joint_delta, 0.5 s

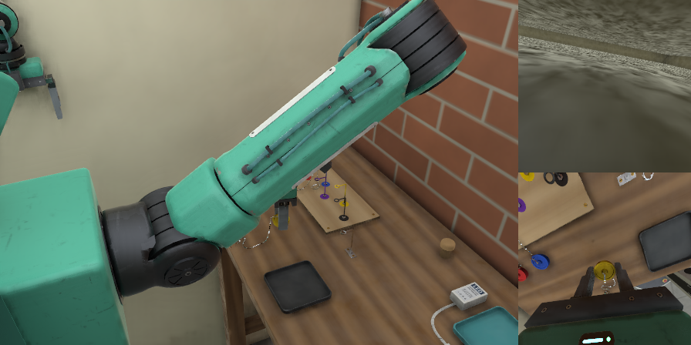R joints 14 128 -46 132 105 -47 121, 296 -515 68, 0 0 -100, -97 25 0, 38. L joints 100 7 -72 79 -84 111 -106, 576 -47 292, 0 0 -100, 0 -100 0, 110. Torso joints 571. Camera -412 -194 709, 78 -30 -55, -38 -93 -3

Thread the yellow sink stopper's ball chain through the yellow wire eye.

R568547677499661326329494 L501500500499500500499500
